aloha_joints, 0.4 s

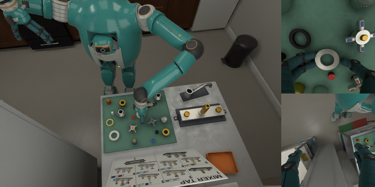R joints 120 86 -66 117 131 -109 -24, 289 -247 389, 0 0 -100, 0 100 0, 126, tips 0 -75 146, 12 74 147, -12 74 147. L joints 87 67 -95 105 -89 65 69, 438 253 13, 0 -1 -100, 97 25 0, 55, tips 0 37 134, 12 -35 135, -12 -35 135. Torso joints 486. Base. Camera 795 306 877, -50 -7 -86, -13 99 -1
[1.519, 1.172, -1.659, 1.825, -1.555, 1.135, 1.204, 0.44, 0.000, 0.037, 0.134, 0.012, -0.035, 0.135, -0.012, -0.035, 0.135, 2.091, 1.508, -1.147, 2.039, 2.292, -1.911, -0.417, 1.00, 0.000, -0.075, 0.146, 0.012, 0.074, 0.147, -0.012, 0.074, 0.147, 0.486, 0.000, 0.000, 0.000]

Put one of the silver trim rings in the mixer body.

[1.516, 1.170, -1.660, 1.823, -1.557, 1.133, 1.204, 0.35, 0.000, 0.033, 0.131, 0.012, -0.031, 0.130, -0.012, -0.031, 0.131, 2.092, 1.508, -1.147, 2.039, 2.293, -1.912, -0.417, 1.00, 0.000, -0.075, 0.146, 0.012, 0.074, 0.147, -0.012, 0.074, 0.147, 0.486, 0.000, 0.000, 0.000]
